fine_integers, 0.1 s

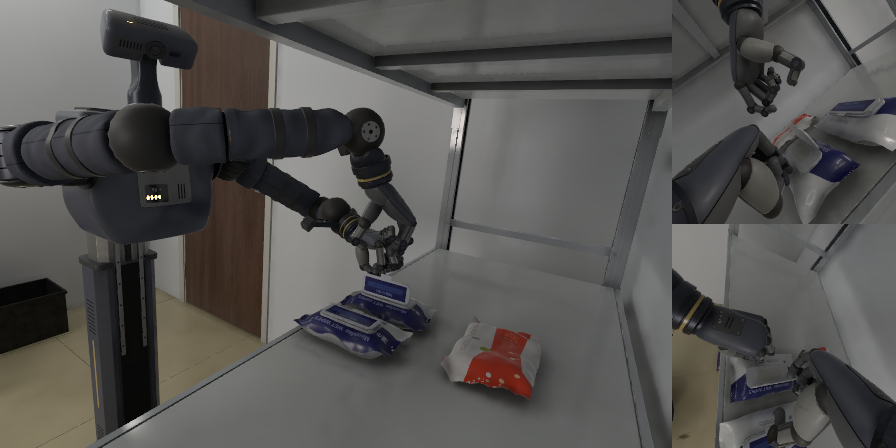R 609 102 128, -15 -18 -97, 59 77 -24, 28, tips 16 17 107, 16 76 108, 6 44 74, -10 40 67, -21 39 60. L 600 173 48, 51 -16 -85, -81 25 -53, 0, tips 21 -44 80, 17 -48 124, 6 -44 74, -10 -40 66, -22 -39 60. Camera 896 -475 328, -54 81 -22, 82 56 7
60854,10153,12825,-9791,-28768,3431,2776,1646,1709,10653,1626,7619,10759,605,4351,7445,-1016,4004,6651,-2130,3905,6003,59977,17296,4821,-16280,22015,-6411,0,2088,-4433,8009,1715,-4811,12449,597,-4357,7412,-976,-4009,6595,-2243,-3881,5958

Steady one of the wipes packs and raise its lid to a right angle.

60660,8050,13773,-10554,-28474,3427,2754,1655,1704,10644,1656,7639,10772,588,4349,7394,-1028,4011,6595,-2099,3908,6010,61947,18972,3332,-16459,22107,-6095,0,2101,-4436,8080,1712,-4827,12404,571,-4388,7412,-973,-4010,6585,-2241,-3882,5950
